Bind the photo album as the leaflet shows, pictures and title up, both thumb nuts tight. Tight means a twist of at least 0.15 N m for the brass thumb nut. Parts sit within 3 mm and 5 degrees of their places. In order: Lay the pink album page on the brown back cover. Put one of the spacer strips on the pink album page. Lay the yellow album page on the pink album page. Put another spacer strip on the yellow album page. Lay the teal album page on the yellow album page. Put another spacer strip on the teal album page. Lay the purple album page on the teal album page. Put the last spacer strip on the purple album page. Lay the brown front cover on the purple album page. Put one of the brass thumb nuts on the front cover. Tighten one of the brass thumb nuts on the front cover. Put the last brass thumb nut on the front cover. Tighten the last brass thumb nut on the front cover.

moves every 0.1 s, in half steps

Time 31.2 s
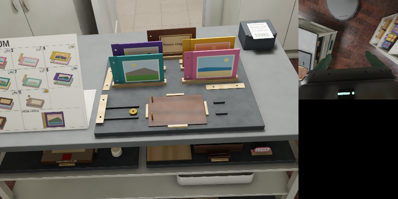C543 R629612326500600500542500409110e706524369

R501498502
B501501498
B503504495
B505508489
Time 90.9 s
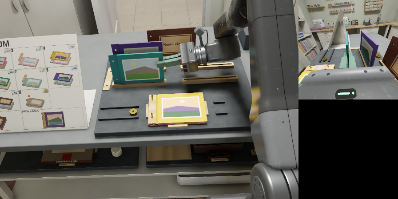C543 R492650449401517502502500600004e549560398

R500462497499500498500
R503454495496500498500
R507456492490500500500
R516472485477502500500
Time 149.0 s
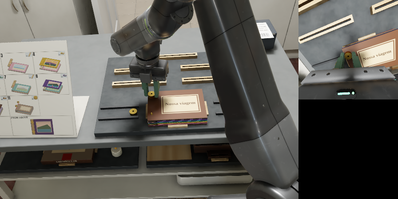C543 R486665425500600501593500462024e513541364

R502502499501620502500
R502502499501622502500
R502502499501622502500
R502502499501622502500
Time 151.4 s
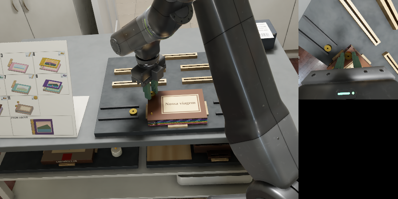C543 R486665425500600500565500576024e513541364

hold
R502502499500500500510
R502502499500500500508
hold
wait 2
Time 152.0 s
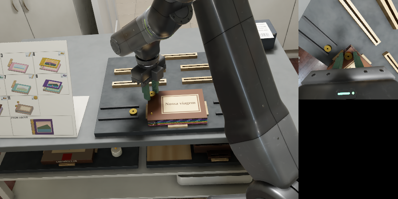C543 R486665425500600500565500576032e513542364

R503498497
R503496497500492500500
R503498497500450500500
R502498499500406500500
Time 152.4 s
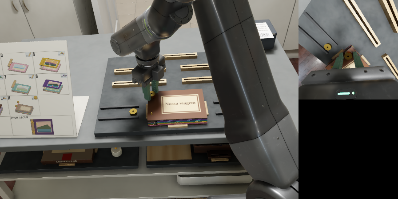C543 R486665425500600500552500585032e513542364

R502498499500384500500
R502498499500380500500
R502498499500380500500
R503498497500380500500
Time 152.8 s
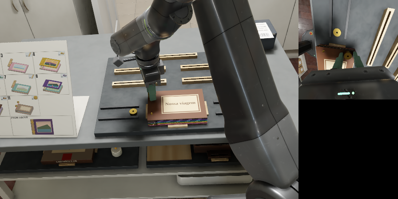C543 R486665425500600500468500595032e513542364

R503498497500380500500
R502498499500380500500
R502498499500380500500
R502498499500380500500
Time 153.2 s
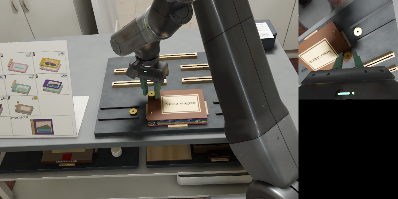C543 R486665425500600500410500544032e513542364

R503498497500380500500
R503496497500380500500
R502498496500382500500
R502498499502382499500
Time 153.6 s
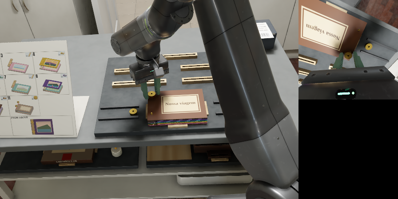C543 R486665425500600500415500448032e513541364

R502498499502380499500
R502498499500380500500
R502498499500380500500
R503498497500380500500
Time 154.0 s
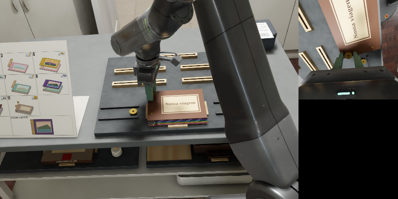C543 R486665425500600501488500401032e513541364

R503498497502380499500
R502498499502380499500
R500496497500380500500
R502498499500380500500
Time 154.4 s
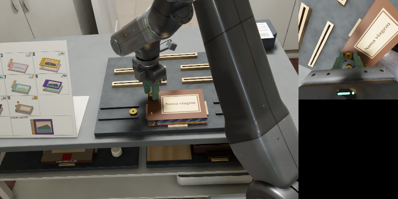C543 R486665425500600500570500429032e513541364

R503498497502380499500
R503498497502380499500
R502498499500380500500
R502498499500390500468
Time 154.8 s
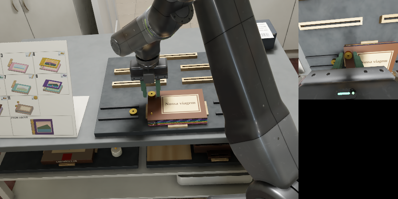C543 R486665425500600501599500510032e513541364

R502498499500430500500
hold
hold
R503498497500508500500
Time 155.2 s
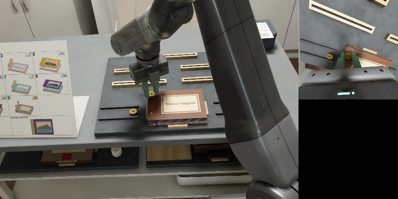C543 R486665425500600501592500540022e513541364

R503498497500550500500
R503498497500594500500
R502498499500616500500
R502498499500620500500
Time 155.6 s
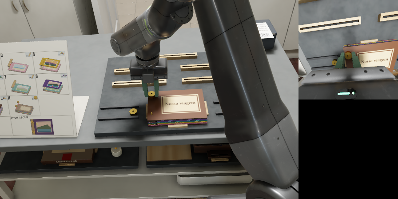C543 R486665425500600500599500483022e513541364

R502498499501620502500
R502498499501620502500
R502498499501620502500
R502498499501620502500
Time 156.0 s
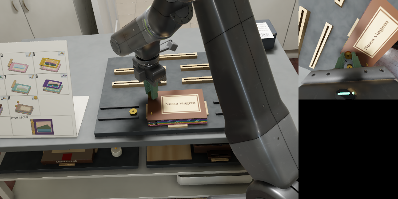C543 R486665425501600501548500412022e513541364

R502498499501620502500
R502498499501620502500
R502498499501620502500
R502498499501620502500
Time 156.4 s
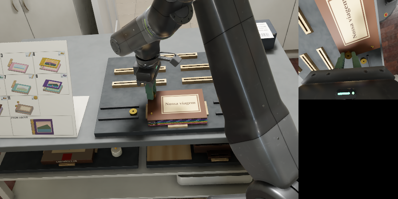C543 R486665425501600500462500408022e513541364

R502498499501620502500
R502498499501620502500
R502498499501620502500
R502498499501620502500
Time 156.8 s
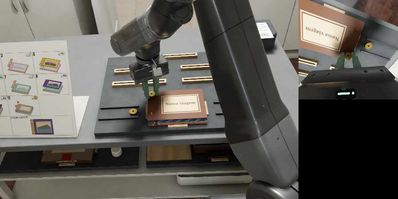C543 R486665425500600500408500462022e513541364

R502498499501620502500
R502498499501620502500
R502498499501620502500
R502498499501618502500
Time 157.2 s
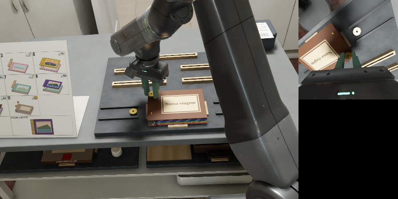C543 R486665425500600500419500558022e513541364

R502498499501618502500
R502498499501620502500
R502498499501620502500
R502498499501620502500
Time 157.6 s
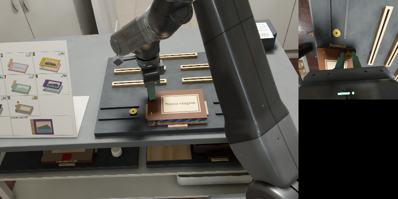C543 R486665425500600500494500600022e513541364

R503498497501620502500
R503498497501612502510
R503498497501570502500
R502498499500526500500
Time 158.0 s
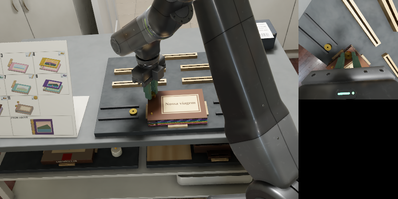C543 R486665425500600500563500578022e513541364

hold
hold
R503498497
hold
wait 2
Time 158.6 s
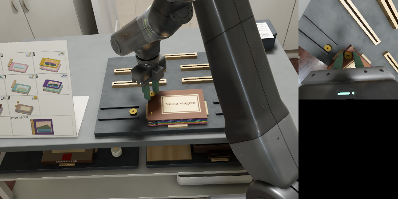C543 R486665425500600500565500576032e513541364

R502498499502450499500
R502498499502400499500
R502498499500382500500
R502498499500380500500
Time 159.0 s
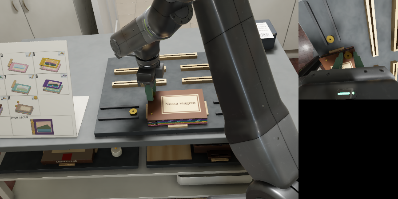C543 R486665425500600501512499599032e513541364

R503498497500380500500
R503498497500380500500
R502498499500380500500
R502498499500380500500
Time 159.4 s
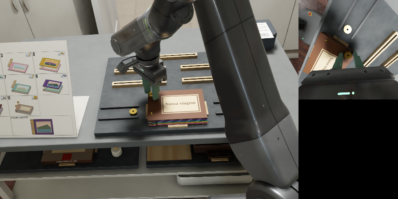C543 R486665425500600501430499571032e513541364

R502498499499380498500
R503498497499382498500
R500500497500382500500
R502500499500380500500
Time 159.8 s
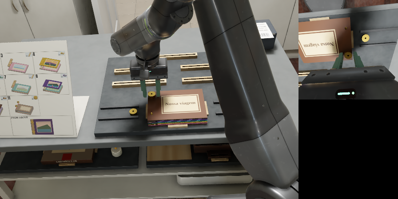C543 R486665425500600500400500490032e513541364

R503498497500380500500
R503498497500380500500
R502498499502380499500
R502498499502380499500
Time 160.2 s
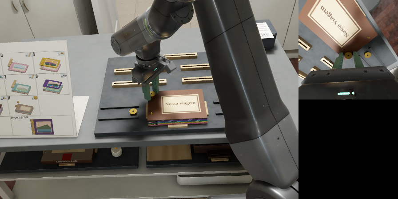C543 R486665425500600501446501416032e513541364

R502498499500380500500
R502498499500380500500
R503498497500380500500
R502498496500380500500
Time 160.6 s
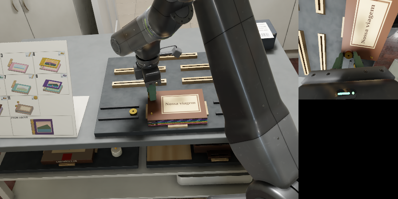C543 R486665425500600500532500405032e513541364

R502498499502380499500
R502498499502380499500
R503498497500382500500
R502498499500382500500
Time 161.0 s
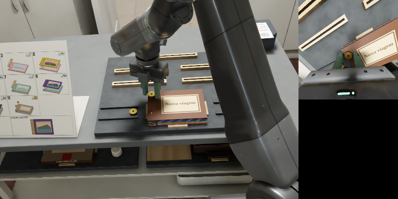C543 R486665425500600500594500466032e513541364

R502498499500380500500
R502498499500388500468
R502498499500430500500
R503498497500474500500
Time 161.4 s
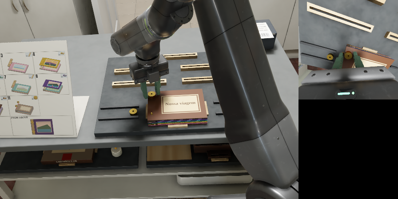C543 R486665425500600500592500539032e513541364

hold
hold
hold
R502498499500510500500
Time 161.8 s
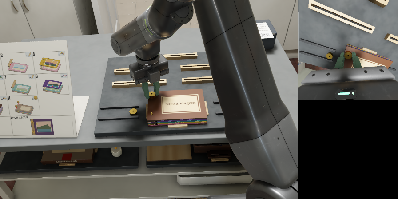C543 R486665425500600500591500541024e513541364

R502498499501550502500
R502498499501594502500
R502500499500616500500
R502498499500620500500
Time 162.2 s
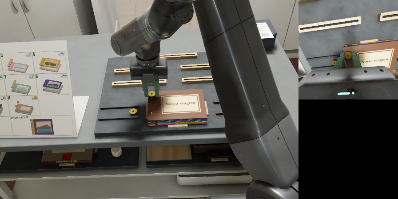C543 R486665425500600500599500483024e513541364

R502498499501620502500
R502500499501620502500
R502500499501620502500
R502498499501620502500
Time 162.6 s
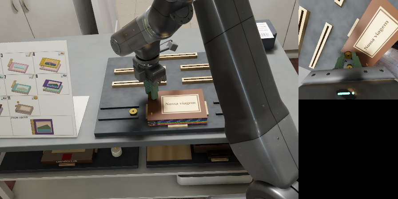C543 R486665425501600500548500412024e513541364

R502498499501620502500
R502500499501620502500
R502498499501620502500
R502498499501620502500
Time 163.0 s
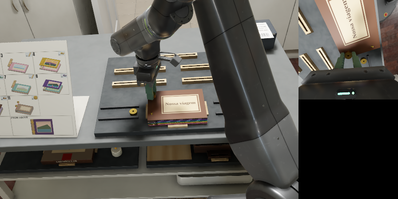C543 R486665425500600500461500408024e513541364

R502498499501618502500
R502498499501618502500
R502500499501620502500
R502500499501620502500
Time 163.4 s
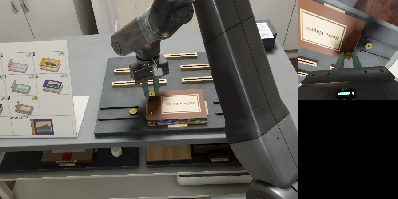C543 R486665425500600500404500472024e513541364

R502498499500620500500
R502498499500620500500
R502498499501620502500
R502500499501620502500
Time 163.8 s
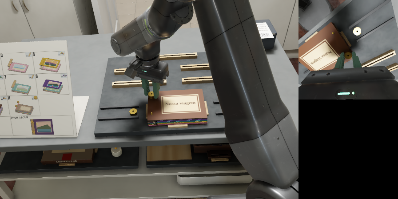C543 R486665425500600500418500558024e513541364

R502500499501620502500
R502498499501620502500
R502498499501620502500
R502498499501620502500
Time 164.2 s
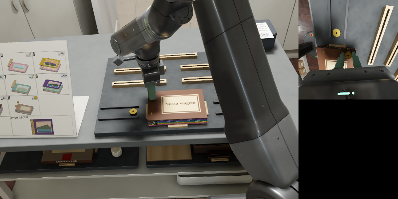C543 R486665425500600500494500600024e513541364

R502498499501620502500
R502498499501612502510
R502498499501570502508
R502498499501526502500
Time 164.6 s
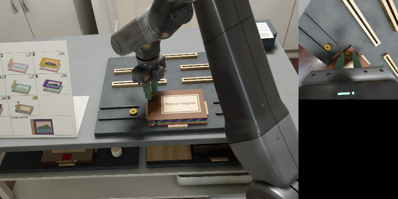C543 R486665425500600500563500577024e513541364

hold
hold
hold
hold
hold
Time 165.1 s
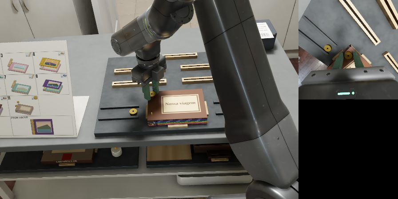C543 R486665425500600500565500576032e513541364

R502498499502450499500
R502498499502400499500
R502500496499382498500
R503500497499380498500
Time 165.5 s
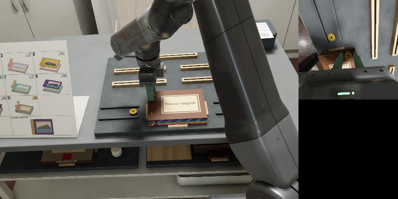C543 R486665425500600500501500600032e513541364

R502498499500380500500
R502498499500380500500
R503498497500380500500
R502498499500380500500
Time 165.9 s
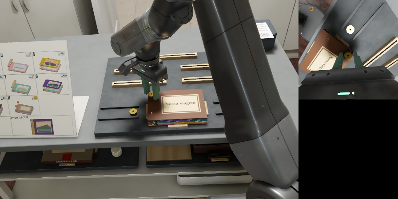C543 R486665425500600501422500563032e513541364

R502498499500380500500
R502498499500380500500
R503498497500380500500
R503498497502380499500
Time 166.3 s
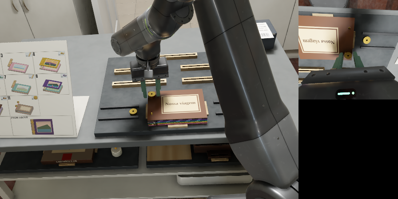C543 R486665425500600501402500478032e513541364

R502498499502382499500
R500498497499382498500
R502498499499380498500
R502498499500380500500
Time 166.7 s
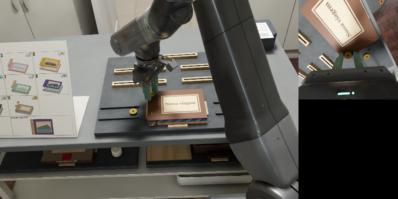C543 R486665425500600500456500410032e513541364

R503498497500380500500
R503498497502380499500
R502500499502380499500
R502498499500380500500
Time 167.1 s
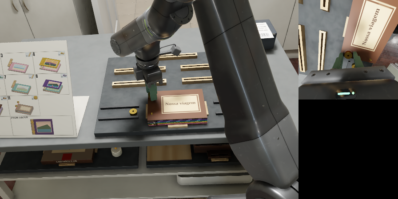C543 R486665425500600501543500409032e513541364

R502498499500380500500
R503498497500380500500
R502498496500380500500
R502498499500380500500
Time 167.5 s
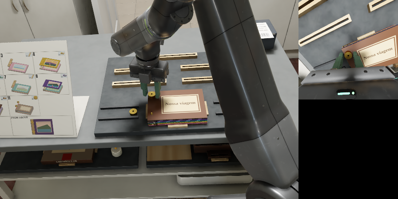C543 R486665425500600500597500477032e513541364

R502498499500380500500
R502498499500390500468
R502498499500430500500
hold
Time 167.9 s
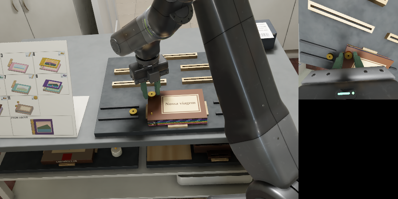C543 R486665425500600500592500540032e513541364

hold
hold
hold
hold
hold
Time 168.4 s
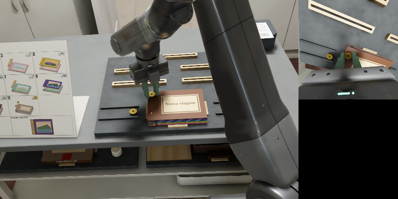C543 R486665425500600500592500540023e513541364

R503498497500508500500
R503498497501550502500
R503500497501594502500
R502500499500614500500
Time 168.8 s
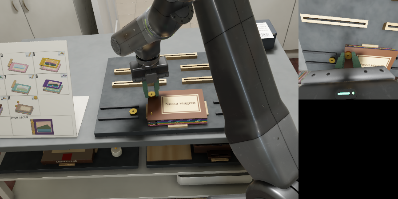C543 R486665425500600501600500505022e513541364

R502498499500618500500
R502498499500620500500
R502500499500620500500
R500500497501620502500
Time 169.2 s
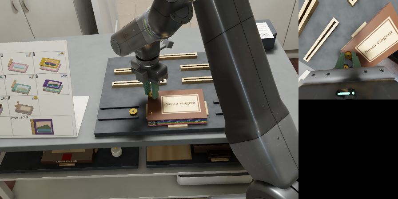C543 R486665425500600500567500426022e513541364

R500498497501620502500
R502500499501620502500
R502500499501620502500
R502500499501620502500
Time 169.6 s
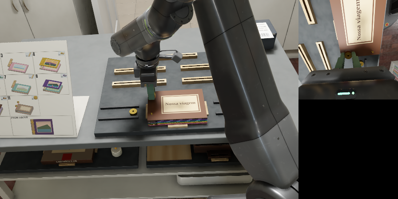C543 R486665425500600501483501401022e513541364

R502498499501620502500
R502498499501620502500
R502500499501620502500
R502500499500620503500
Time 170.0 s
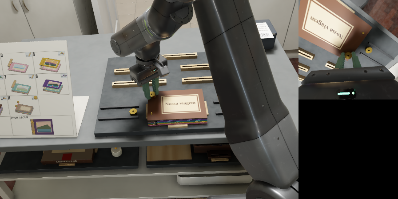C543 R486665425500600501413501452022e513541364

R502500499500620503500
R502500499500620503500
R502498499501620502500
R502498499501620502500
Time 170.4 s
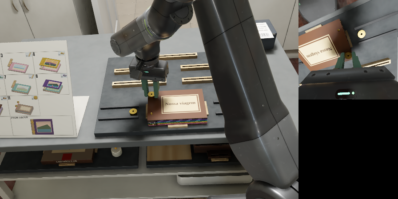C543 R486665425500600501408500538022e513541364

R502498499501620502500
R502498499501620502500
R502498499501620502500
R502498499501620502500
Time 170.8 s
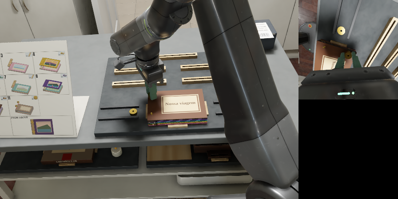C543 R486665425501600500472500596022e513542364

R502498499501620502500
R502498499501620502500
R502498499501612502510
R503498497503570500500
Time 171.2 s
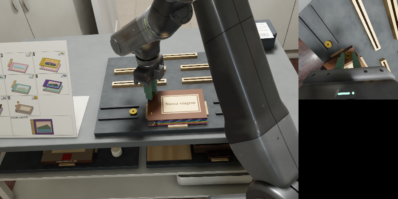C543 R486665425500600500556500583022e513542364

hold
R502498499500504500500
R502498499
hold
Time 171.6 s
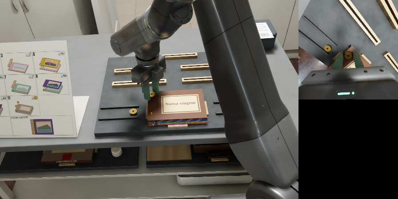C543 R486665425500600500565500576032e513541364

hold
hold
R502498499501454502500
R502498499500408500500
R503498497500392500500
